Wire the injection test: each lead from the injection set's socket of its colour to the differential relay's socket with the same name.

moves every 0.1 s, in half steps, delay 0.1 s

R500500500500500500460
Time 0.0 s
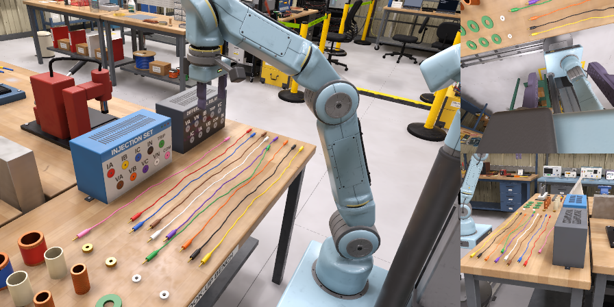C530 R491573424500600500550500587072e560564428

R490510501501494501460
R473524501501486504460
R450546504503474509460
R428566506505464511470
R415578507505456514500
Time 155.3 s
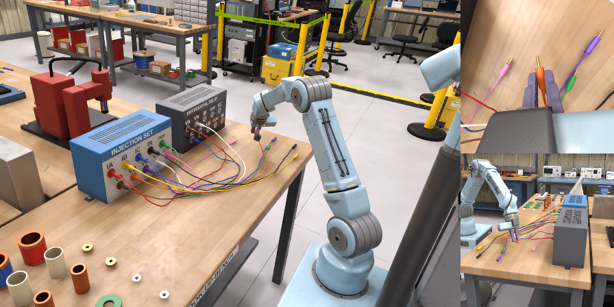C530 R531663582486587548596500529011e567584490

R417504497501446501500
R418504496500446500500
R419506497500446500500
R421510502500448500500
R425516512500454500500
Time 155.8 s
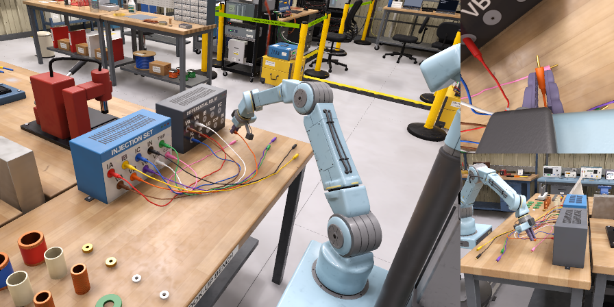C530 R508664581464587534569500572011e569594501

R433522517500464500500
R449518519499480501500
R464508518500492500500
R480502511
R491502506
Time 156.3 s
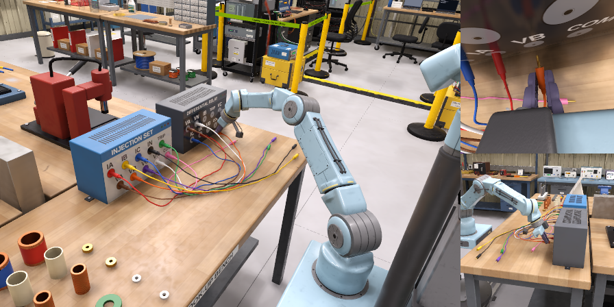C530 R494668585457587525551500586011e563607508

R497498503
hold
hold
hold
R499500501
R494500500
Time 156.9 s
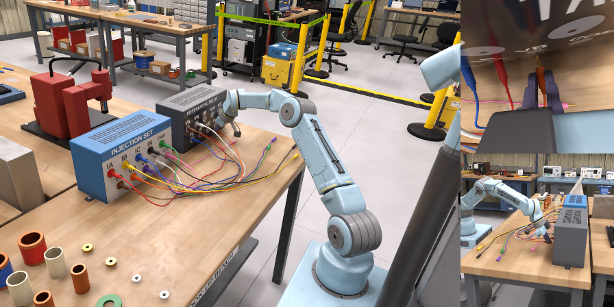C530 R493668586457587525551500586011e562607508

R491500503
R490500504
R490500507
R491500506
R489498505
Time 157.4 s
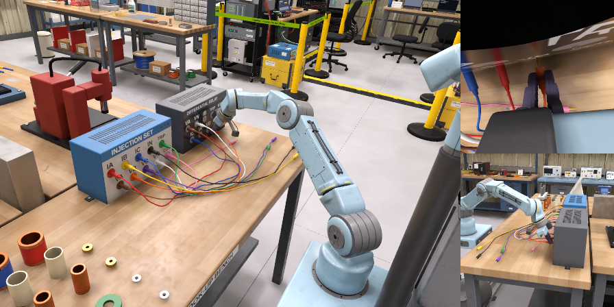C530 R491668587457587525551500586011e560610509

R489498505
R487500507
R487500507
R487500507
R486498508
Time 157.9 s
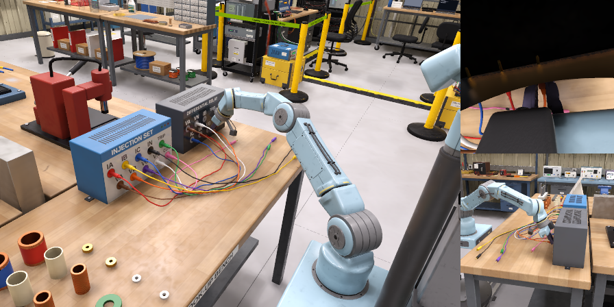C530 R489668588458587525551500586011e558613510

R481498510
R479498512
R474498514
R476498512
R476498512
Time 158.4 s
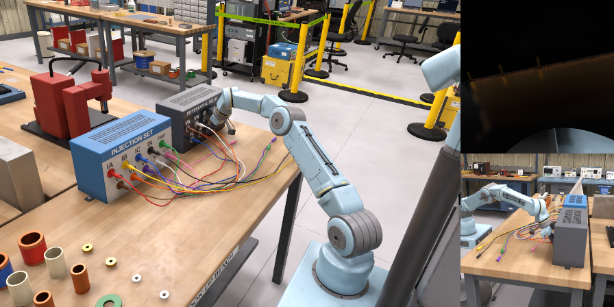C530 R488668589459588524551501586012e555617510

R473498515
R471498517504498504500
R497504503500500500500
hold
hold
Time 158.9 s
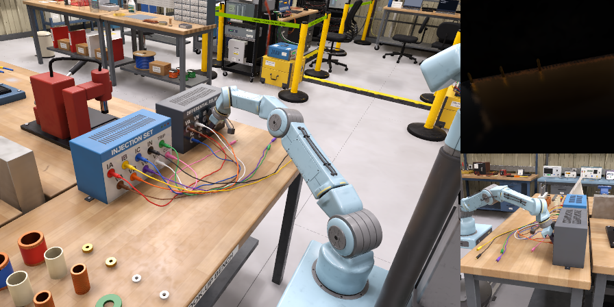C530 R487668589459588523551501586012e554618510

hold
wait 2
R500504500
R501504499
R503504497
hold
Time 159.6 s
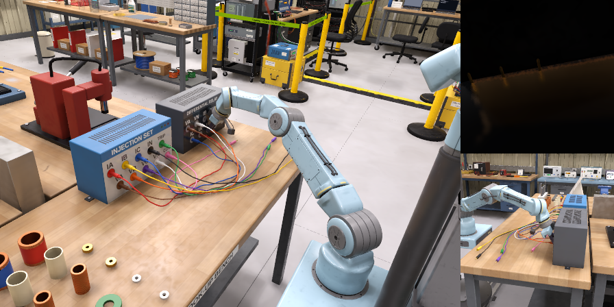C530 R487668589459588524551501586012e555616510

hold
R500500500500500500500
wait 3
R500500500500500500510
hold
hold
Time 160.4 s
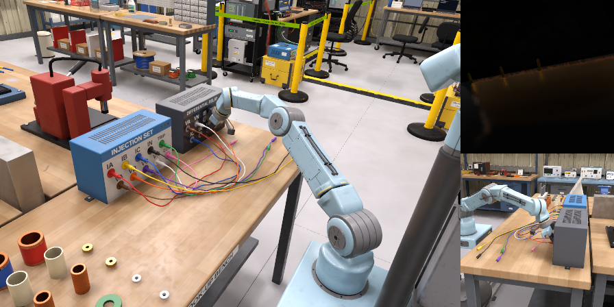C530 R487668589459588524551501586019e555616510

hold
R503498500
R511486495500506500500
R524472485500514500500
R547462477500526500500
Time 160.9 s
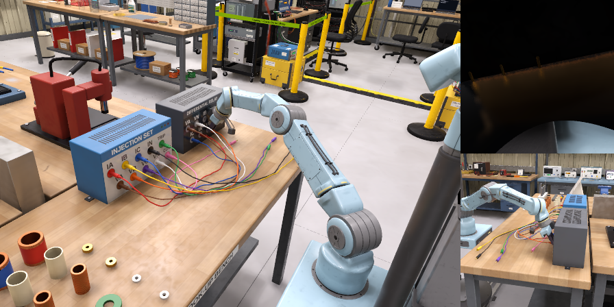C530 R490665587460588526555501583022e557611508

R567462471500538500500
R584470469500546500500
R594482467500552500500
R601494469500554500500
R601498469500554500500
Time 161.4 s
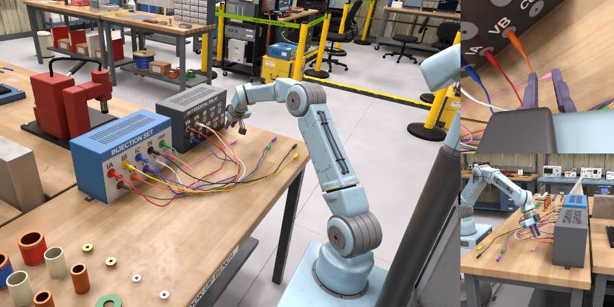C530 R513659579474587541585501552022e565587492

R601500469500554500500
R599502470500554500500
R604502469501556499500
R601500469500554497500
R601500469499554499500
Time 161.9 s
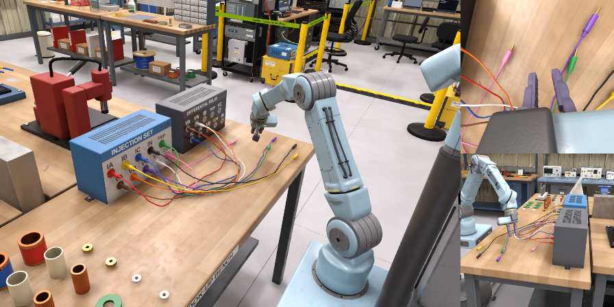C530 R541659571498587549600501503022e564576478

R604502469499556499500
R604504469499556499500
R604506466500556500500
R598518469501550499500
R582538473500540497500
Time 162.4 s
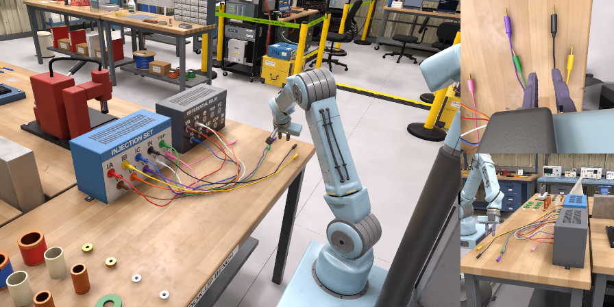C530 R569661563522587545589502454022e561574471

R560548481499526499500
R535542491499512499500
R516530496
R503518500
R501508499
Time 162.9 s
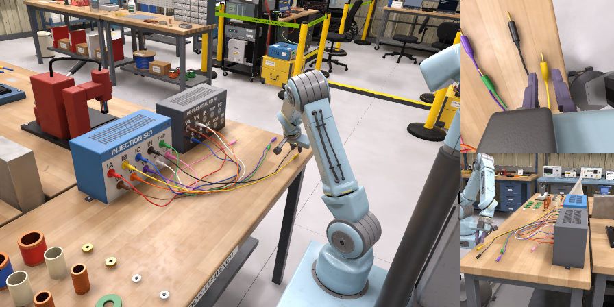C530 R578670560528587541582500443022e559577474

hold
hold
hold
R501514499500504500500
R504528499500506500500
R503532500500506500500
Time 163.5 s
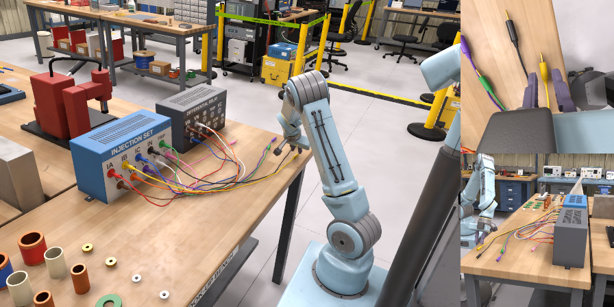C530 R578672559529587540581500442022e557578476

R501528501
R500520500
R500514500
hold
hold
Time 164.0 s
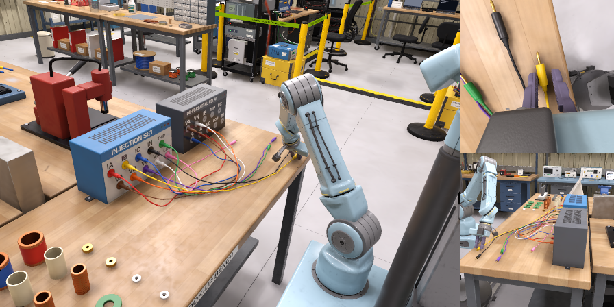C530 R579678560530587540580500440022e555581478

hold
R500504500500500500478
hold
hold
hold
hold
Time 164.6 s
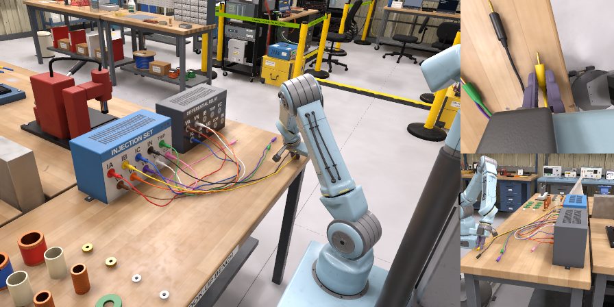C530 R579678559530587540580500440012e555581478

hold
hold
hold
R491484503501496501500
R483462505501492501500
R466432508500484500500
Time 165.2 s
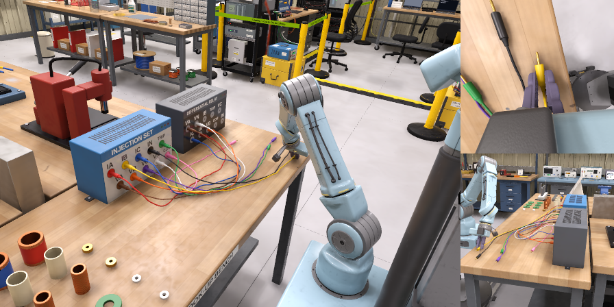C530 R578676560529587541581501442012e556579476

R445418512500472500500
R426434513500460500500
R415458516500452500500
R409476519500450500500
R408482517500448500500
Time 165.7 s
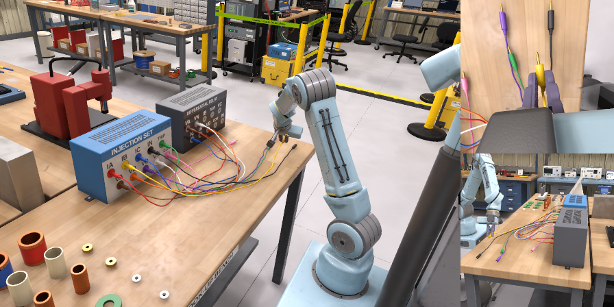C530 R560660563514587548596500472012e563573470

R408486517500446500500
R411486517500448500500
R412486516501448501500
R409486516501448501500
R411486514500448500500
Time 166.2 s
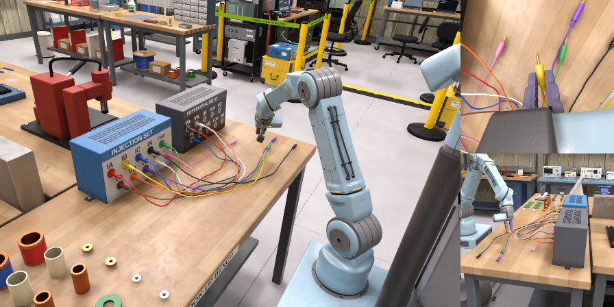C530 R535656567490587549598500521012e567574476

R411486514499448501500
R412486516499448501500
R413486517501448501500
R413488517501448501500
R416492517500448500500
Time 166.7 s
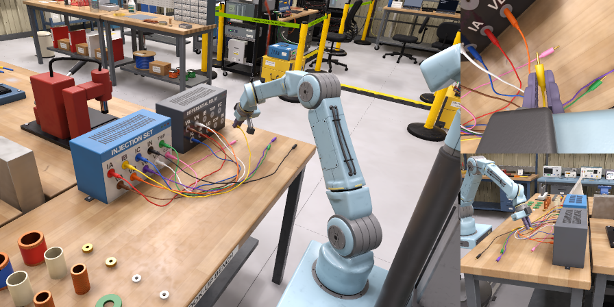C530 R510651571467587538576500565012e569583489

R423506522500456500500
R436516526500466500500
R450512523499478501500
R466506519
R481500510501498501500
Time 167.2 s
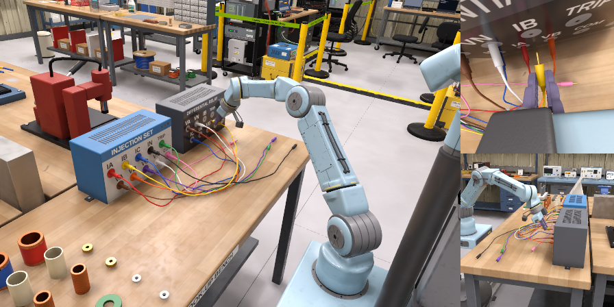C530 R493653577457587525551501586012e563597501

R490500504
hold
hold
hold
hold
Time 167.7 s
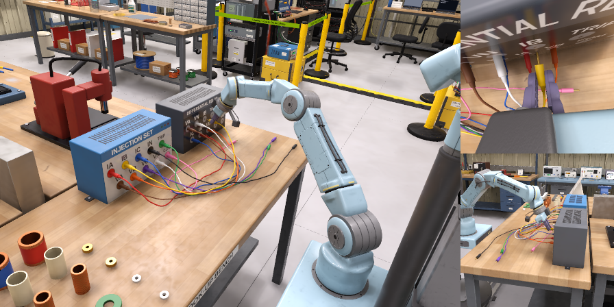C530 R491653578457587525551501586012e562598501

R499500501
R496500501499500499500
R491500503
R491500506
R493500507
R491500506
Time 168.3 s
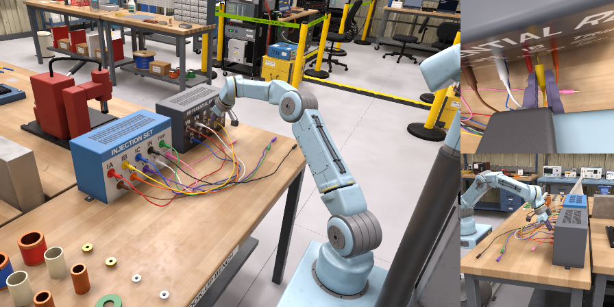C530 R489653579457587524551501586012e560600502

R489500505
R489502505
R490500507
R490500507
R490502507
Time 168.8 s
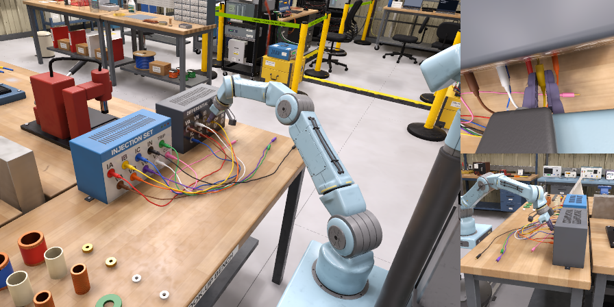C530 R487653580457587524551501586012e557603503

R489502505
R486502508
R486502508
R486502508
R481502510
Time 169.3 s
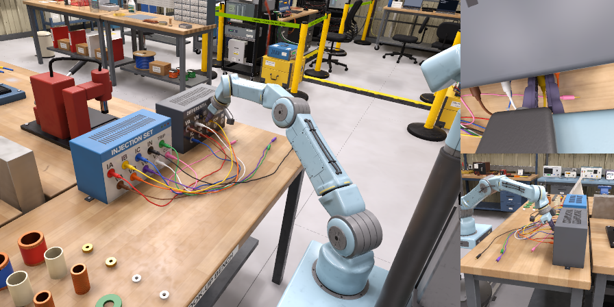C530 R485653581458588524551501586012e555606504

R477502514
R473502515
R497504503501500501500
R506504497501500501500
hold
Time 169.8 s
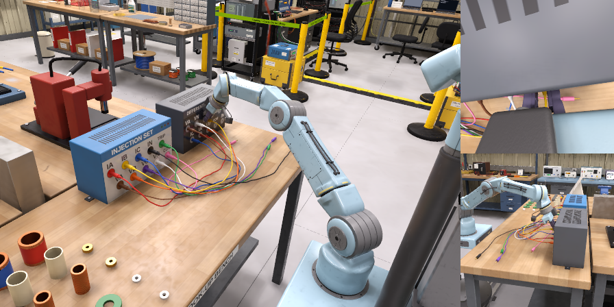C530 R484653582458588524551501586012e555606504

hold
hold
hold
R501502496500500500500
hold
hold
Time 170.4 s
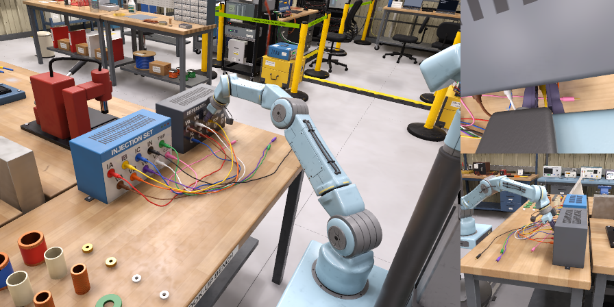C530 R484653582458587525551500586012e555606504

hold
R500500500500500500500
hold
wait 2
R500500500500500500512
hold
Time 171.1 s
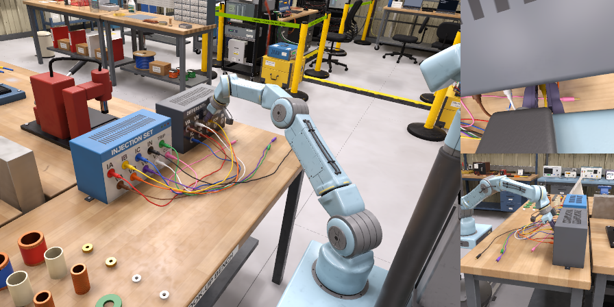C530 R484653582458587525551500586014e555606504

hold
hold
R503494497
R513482490500504500500
R530464482501510501500
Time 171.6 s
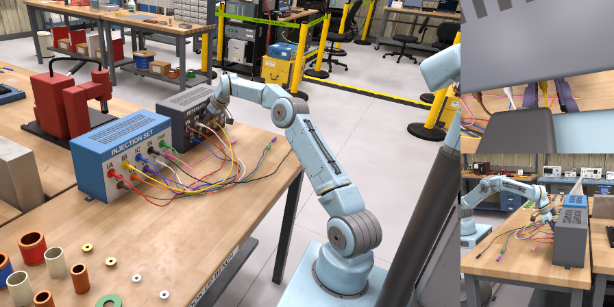C530 R485651581458587526552500585024e556604503

R550444474500522500500
R564438471500536500500
R555456480500546500500
R543480492500552500500
R528500503500552500500
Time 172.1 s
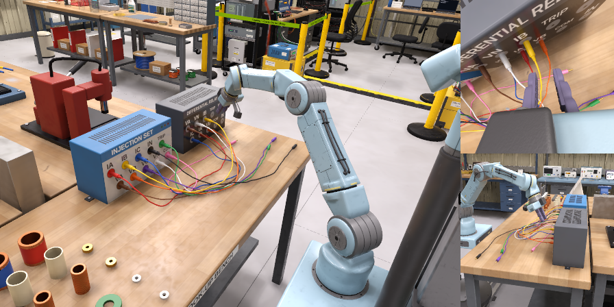C530 R499639576469587539578500562024e561586489

R524510507500552500500
R520514509499554499500
R518512507499554499500
R520512509500552500500
R523512509500552500500
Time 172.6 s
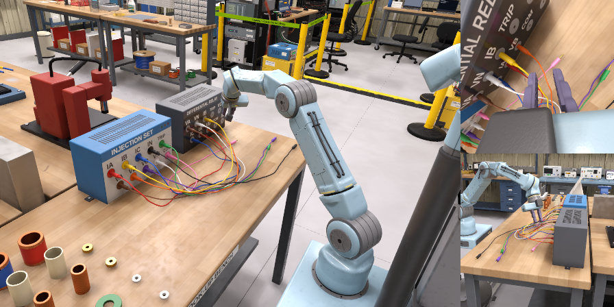C530 R505642578491587549599500517024e552587484

R521514507500554500500
R521514507500552500500
R521516507500554500500
R523526509500552500500
R517554512500550500500
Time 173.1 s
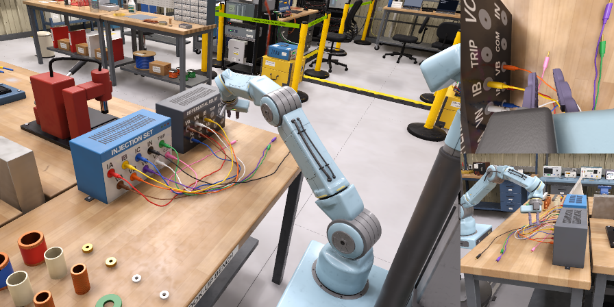C530 R511647580516587547594501467024e542595485

R511578514500542500500
R504590516499526499500
R498580513500510500500
R497560508
R497538503500500500500
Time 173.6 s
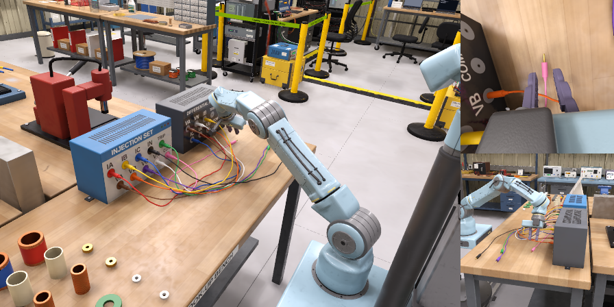C530 R512667584526587543585501448024e535607490

R499520501
R499510501
hold
hold
hold
R503506500500508500497
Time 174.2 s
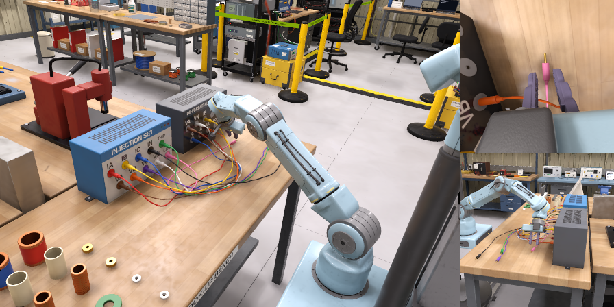C530 R512670584526587543585500448024e534609491

R504514499500516500500
R503526500500516500500
R503534500500514500500
R503532500500508500500
R500524500
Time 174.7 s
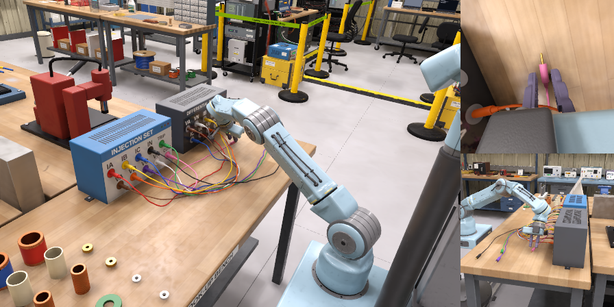C530 R513676584530587539579501438021e532613492

hold
R499506499
R500502500500500500479
R500502500
hold
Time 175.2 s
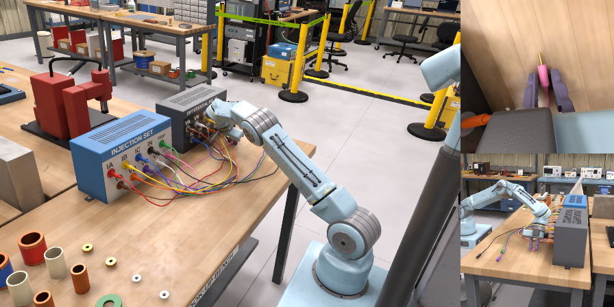C530 R513678584530587539579501438019e532614493

hold
hold
hold
hold
hold
R499482501500498497500
